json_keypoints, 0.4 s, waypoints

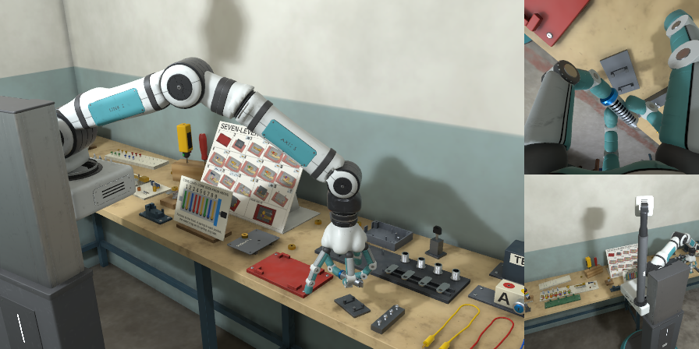R 273 -649 72, 0 0 -100, -27 -96 0, 28, tips 0 -15 131, 89 -29 145, 16 20 132, -16 20 132, -89 -29 145. Base. Camera -734 -1103 750, 78 52 -35, 54 -84 -5
{"arm": {"points": [272.0, -648.8, 191.7, 279.0, -625.7, 71.7, 266.1, -671.6, 71.6], "thumb": [0.0, -14.9, 130.8], "index": [88.7, -29.2, 145.0], "middle": [15.5, 20.1, 132.1], "ring": [-15.5, 19.8, 131.9], "little": [-88.7, -29.1, 145.0]}, "base": [0.0, 0.0, 0.000]}

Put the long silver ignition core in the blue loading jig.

{"arm": {"points": [263.0, -640.3, 204.7, 263.2, -623.5, 84.8, 263.6, -656.4, 84.7], "thumb": [0.0, -12.4, 128.9], "index": [89.0, -29.5, 145.4], "middle": [10.6, 18.1, 130.1], "ring": [-10.5, 17.8, 129.9], "little": [-89.0, -29.5, 145.4]}, "base": [0.0, 0.3, 0.000]}
